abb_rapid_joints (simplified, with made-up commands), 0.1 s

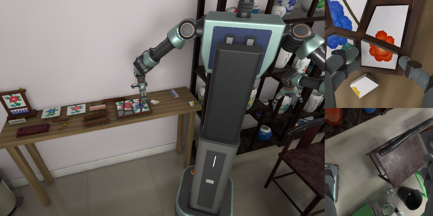R joints -52 52 140 0 -71 127, 274 -381 208, 40 -28 -87, 9 -94 34, 126, tips 0 -75 146, 12 74 147, -12 74 147. L joints -13 49 64 58 -65 -168, 278 597 40, -6 -4 -100, 81 58 -7, 61, tips 0 40 145, 12 -38 147, -12 -39 147. Torso joints 902. Base. Camera -965 67 946, 77 23 -60, 28 -96 0
T_ROB_R: MoveAbsJ [-51.9,51.7,139.8,0.1,-71.0,126.9], v10, fine, tool0;
T_ROB_R: g_MoveTo 126.1;
T_ROB_R: Set_thumb [0.0,-74.9,145.6];
T_ROB_R: Set_index [11.5,73.6,146.7];
T_ROB_R: Set_middle [-11.5,73.6,146.7];
T_ROB_L: MoveAbsJ [-12.6,49.0,63.5,58.0,-65.5,-167.7], v10, fine, tool0;
T_ROB_L: g_MoveTo 60.9;
T_ROB_L: Set_thumb [0.0,39.5,145.3];
T_ROB_L: Set_index [11.5,-38.5,146.8];
T_ROB_L: Set_middle [-11.5,-38.5,146.5];
Set_torso [902.3];
Set_base [0.0,0.0,0.0];

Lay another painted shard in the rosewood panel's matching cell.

T_ROB_R: MoveAbsJ [-51.9,51.7,139.8,0.0,-71.0,127.0], v10, fine, tool0;
T_ROB_L: MoveAbsJ [-13.9,50.2,65.5,59.0,-65.7,-166.4], v80, fine, tool0;
T_ROB_L: g_MoveTo 56.9;
T_ROB_L: Set_thumb [0.0,35.5,145.3];
T_ROB_L: Set_index [11.5,-34.5,146.8];
T_ROB_L: Set_middle [-11.5,-34.5,146.5];
Set_base [0.0,0.1,0.0];
